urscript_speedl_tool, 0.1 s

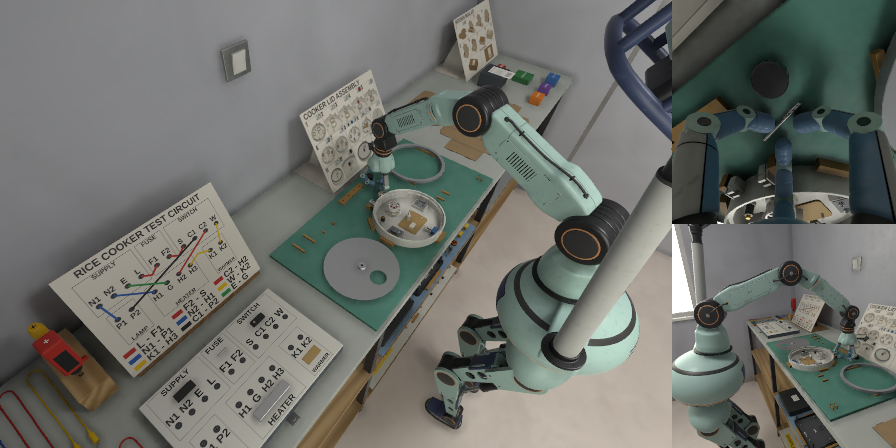R 188 951 1054, 0 100 -1, 99 -1 -17, 22, tips 0 -19 133, 16 9 132, -17 9 132. Base. Camera 967, 3 74 67, 100 -4 0

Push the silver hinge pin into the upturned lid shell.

speedl(in_tool([0.000, -0.002, 0.022, 0.01, 0.03, -0.02]), a=5)
rq_move(216)
set_thumb([0.000, 0.000, 0.000])
set_index([0.000, 0.000, 0.000])
set_middle([0.000, 0.000, 0.000])
set_base([0.000, 0.000, 0.00])
